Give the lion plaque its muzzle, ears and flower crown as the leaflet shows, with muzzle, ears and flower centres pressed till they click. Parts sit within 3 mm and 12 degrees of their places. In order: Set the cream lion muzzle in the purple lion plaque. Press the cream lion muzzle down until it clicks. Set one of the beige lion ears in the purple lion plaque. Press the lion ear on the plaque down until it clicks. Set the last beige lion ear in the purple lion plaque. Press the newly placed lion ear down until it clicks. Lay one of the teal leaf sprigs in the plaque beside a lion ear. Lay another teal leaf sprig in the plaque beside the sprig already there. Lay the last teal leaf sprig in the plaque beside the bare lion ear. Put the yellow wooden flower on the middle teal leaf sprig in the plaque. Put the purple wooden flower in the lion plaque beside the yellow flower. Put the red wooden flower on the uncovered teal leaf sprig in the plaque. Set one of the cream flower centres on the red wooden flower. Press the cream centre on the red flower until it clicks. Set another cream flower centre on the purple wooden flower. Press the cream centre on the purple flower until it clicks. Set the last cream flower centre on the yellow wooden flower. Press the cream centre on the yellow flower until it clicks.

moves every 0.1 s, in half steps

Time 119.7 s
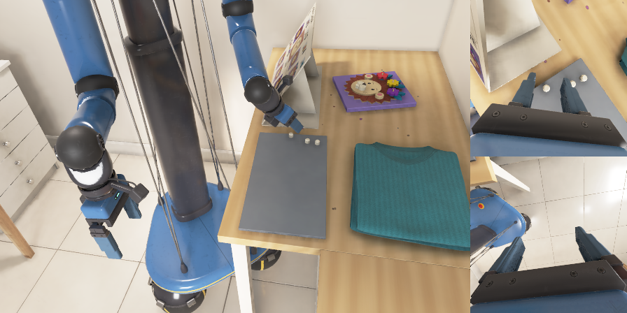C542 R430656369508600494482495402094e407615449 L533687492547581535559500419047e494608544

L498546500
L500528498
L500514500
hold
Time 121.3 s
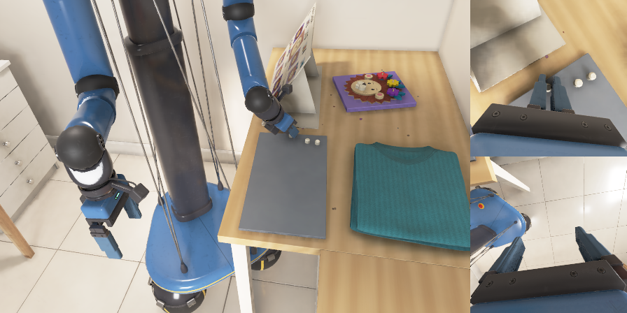C542 R430656369508600494482495402094e407615449 L533693491547581535560500420014e494609541

L500486500
L500464500
L509450497500494498500
L521446493503482496500
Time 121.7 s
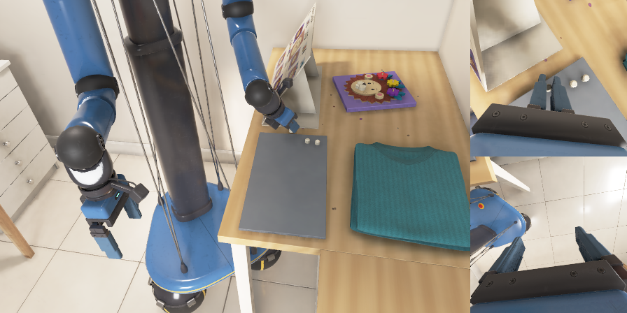C542 R430656369508600494482495402094e407615449 L533686491547581536561500421014e493608543

L538446488505472497500
L553446486507468497500
L569452486510466498500
L582462490514468498500
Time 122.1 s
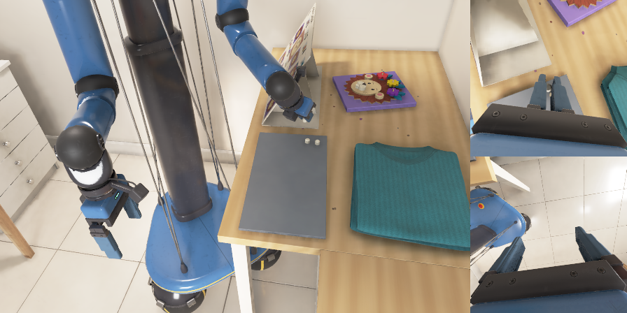C542 R430656369508600494482495402094e407615449 L545675488538578550578502438014e490612530

L591472500518472501500
L592480510520474503500
L586486519521474505500
L575490525521474507500
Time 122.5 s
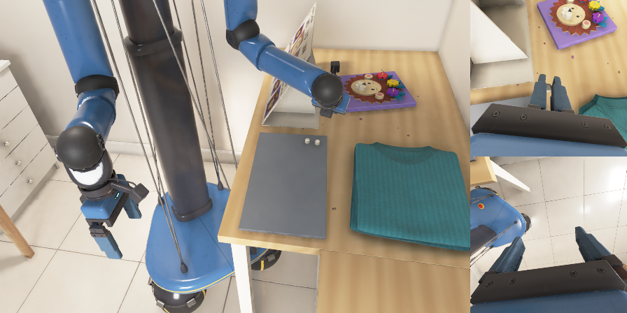C542 R430656369508600494482495402094e407615449 L564670490523571567589512457014e499615510

L568492530523474508500
L561492536523474508500
L561492539523476508500
L564494546523478510500
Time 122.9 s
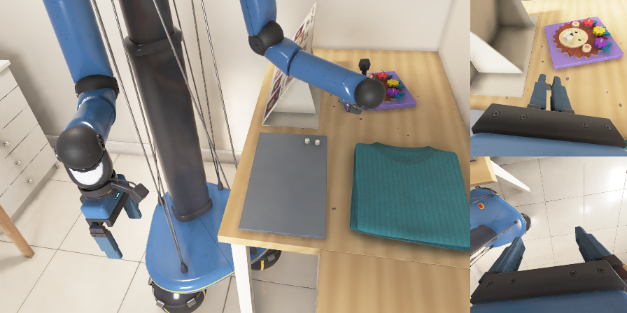C542 R430656369508600494482495402094e407615449 L579668498503559581595524479014e515613498

L569494553521480511500
L572496561517480511500
L571496567509484507500
L566498571501486504500
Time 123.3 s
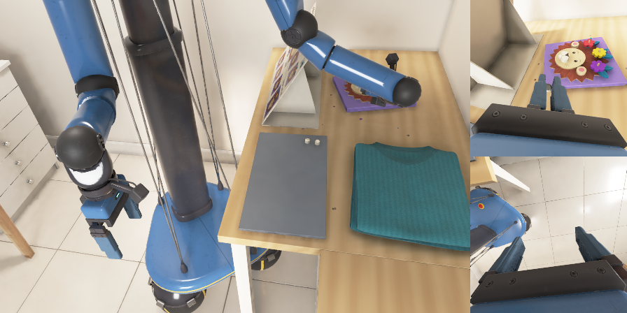C542 R431656369508600494482495402094e407615449 L594667512486548587594533497014e536605492

L562500574492488499500
L559502578485488494500
L557506581479490489500
L554508583474492484500
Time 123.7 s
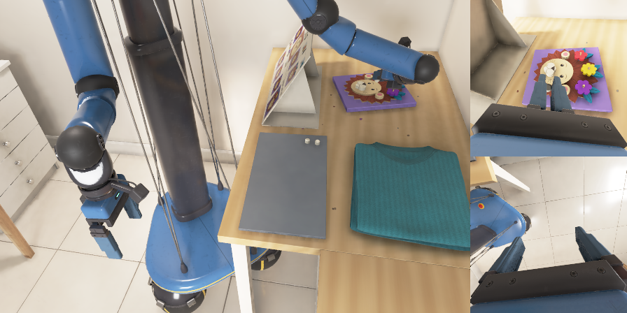C542 R431656369508600494482495402094e407615449 L607668529480557580596529503014e549599498

L550512582472496482500
L548516584473502478500
L545522588475508478500
L542530587479516479500
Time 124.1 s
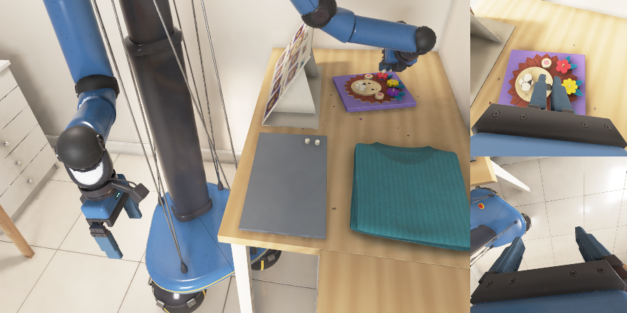C542 R431656369508600494482495402094e407615449 L618671548489574566599515499014e549600510

L534536582483522479500
L527538575487524480500
L520536554492518485500
L509530524497510493500
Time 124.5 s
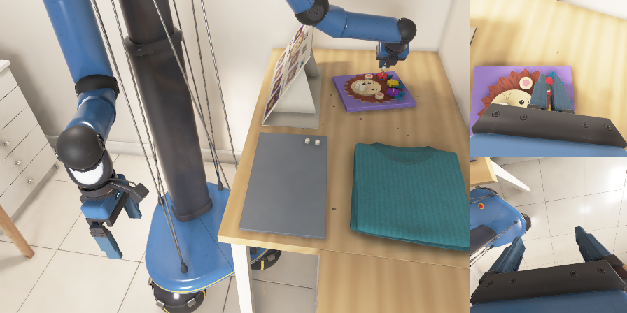C542 R430656370508600494482495402094e407615449 L624679565509581558599501484014e546602518

L502520502498504498500
hold
hold
hold
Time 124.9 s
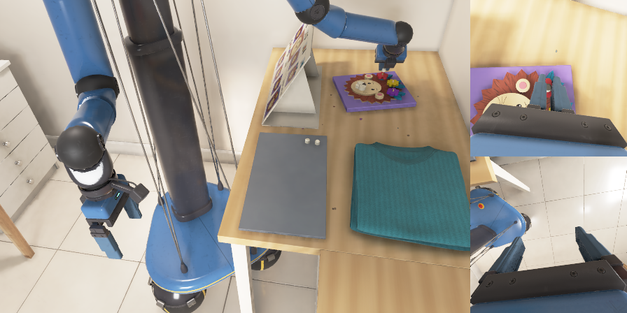C542 R431656369508600494482495402094e407615449 L624681565511581558598500482014e546601518

hold
hold
hold
hold
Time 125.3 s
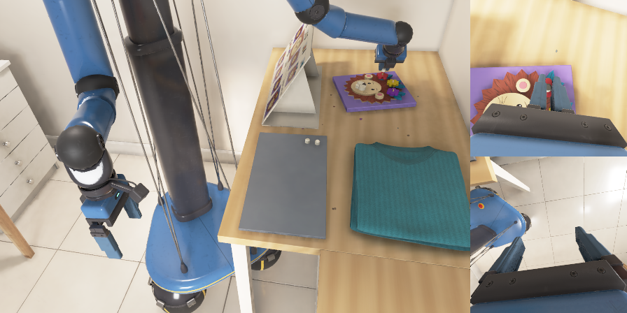C542 R431656369508600494482495402094e407615449 L624681565511581558598500482014e546601518

L500506500
L500512502
L500518502
L500520502
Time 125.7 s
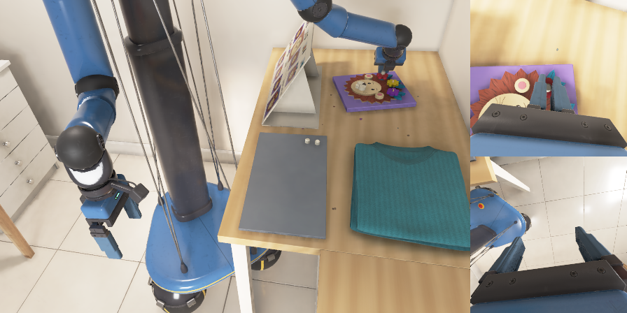C542 R430656369508600494482495402094e407615449 L624685565510581558598500482014e548600519

L500514500
hold
hold
hold
L498506500500500500511
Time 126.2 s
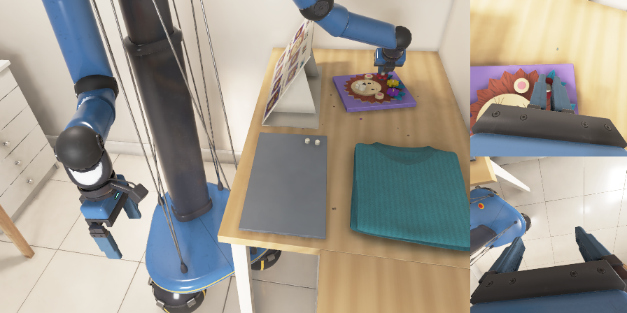C542 R430656369508600494482495402094e407615449 L624685565511581558598500482014e549599519

hold
hold
hold
L502496500
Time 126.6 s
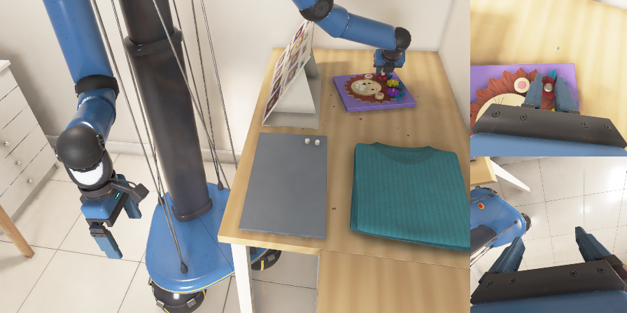C542 R430656369508600494482495402094e407615449 L624686565511581558598500482025e549600519

L500480502
L494466501
L481476503
L473494504
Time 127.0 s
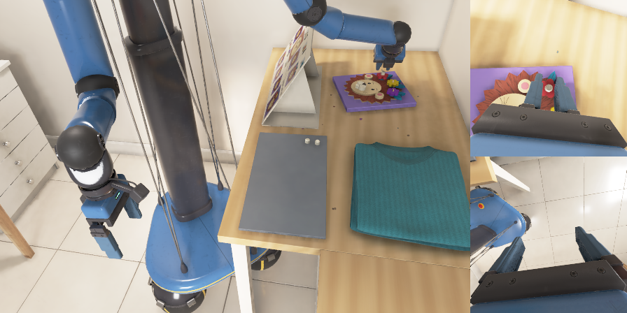C542 R431656369508600494482495402094e407615449 L623681565511581558598500482025e543603518

L481512503
L493522503
L500526502
L498534500
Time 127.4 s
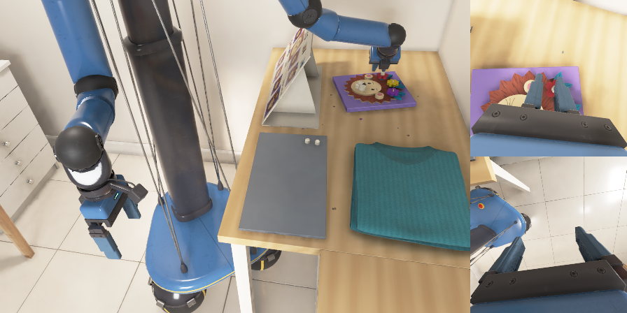C542 R430656369508599494482495402094e407615449 L620683566512580559598499482024e542604518

L500534500
hold
hold
hold
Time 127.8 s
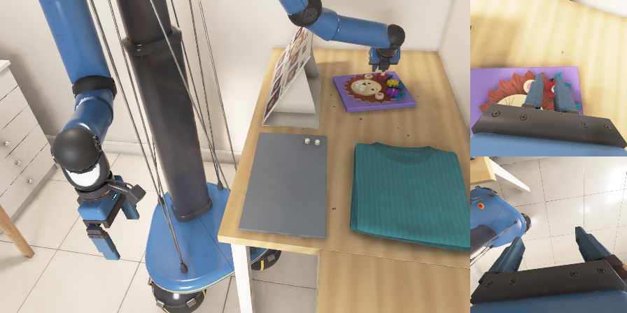C542 R429657369508599494482496402094e407615449 L620683566512580559598498482023e543603518

L498502500497500506510
L497474493
L495456469503492509500
L481452438510484512500
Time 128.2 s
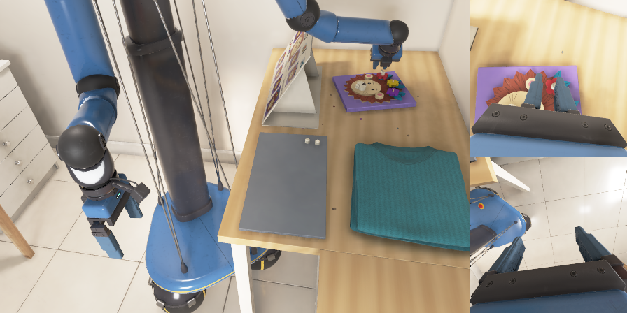C542 R431656370507600494482495402094e407615449 L620678563508580559599502485025e539606516

L472452419518484515500
L467454408522486517500
L466464404525490522500
L464476406526494526500
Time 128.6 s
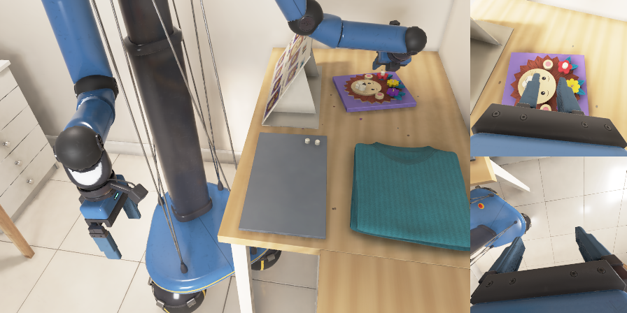C542 R430656369508600494482495402094e407615449 L613669543492570571599516495033e541605507

L459486407528502527500
L457488409528508527500
L449490409523514520500
L445494411516520513500
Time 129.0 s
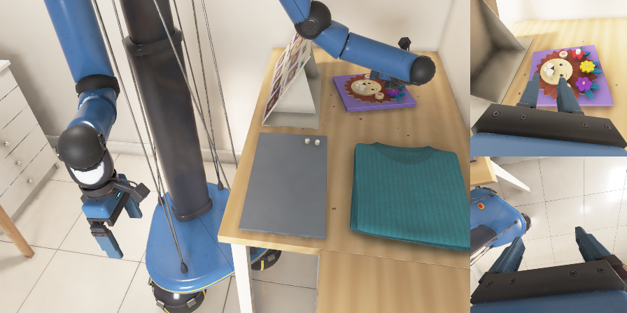C542 R431656369508600494482495402094e407615449 L603666523486552584594534495033e542603496

L442500416507524505500
L439506420498526500500
L438510430488530496500
L438510440481534493500
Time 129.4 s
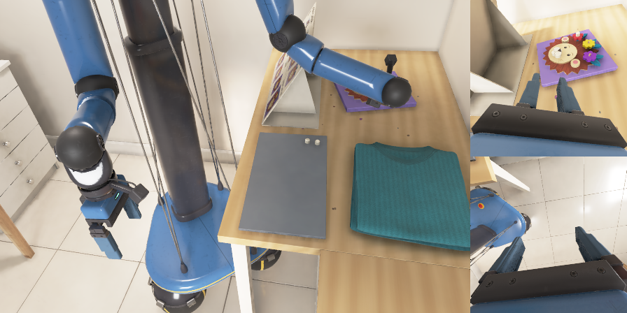C542 R430656369508600494482495402094e407615449 L590667505503552585591534475033e524610495

L435510446477540492500
L429510447473546492500
L423514446469550493500
L415518447466552497500
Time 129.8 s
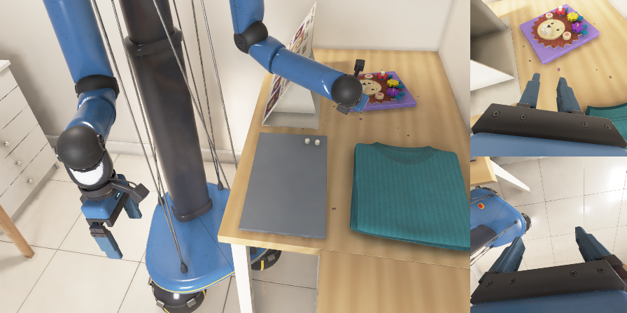C542 R430656369508600494482495402094e407615449 L575669492533567567578521440033e500615509

L410520452466550499500
L407522460467548501500
L408532468473550504500
L411542476479552505500
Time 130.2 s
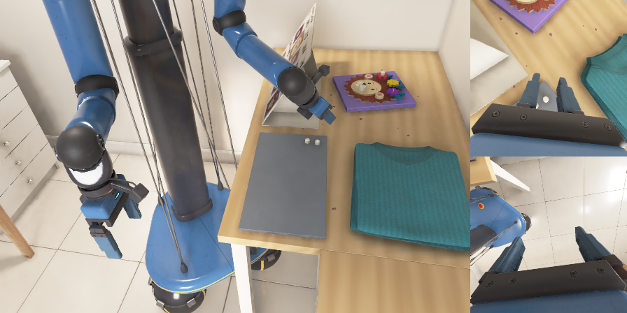C542 R430656369508600494482495402094e407615449 L554675483552579533549504413033e487611532

L427546485487548504500
L449544492495540503500
L474528496498524502500
hold
